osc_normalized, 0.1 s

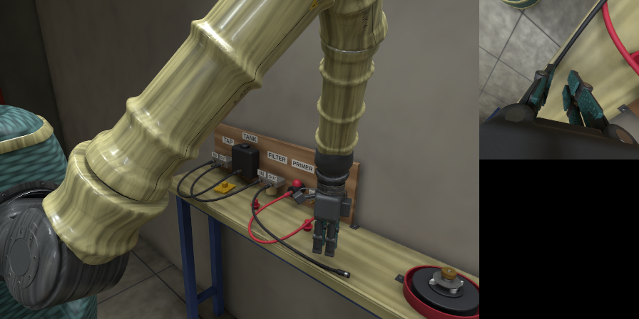R 579 -425 60, 0 0 -100, 99 14 0, 26. Camera -135 -634 565, 79 50 -36, 53 -85 -2

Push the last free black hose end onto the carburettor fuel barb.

[-0.031, -0.054, -0.015, -0.001, 0.000, -0.091, 0.53]
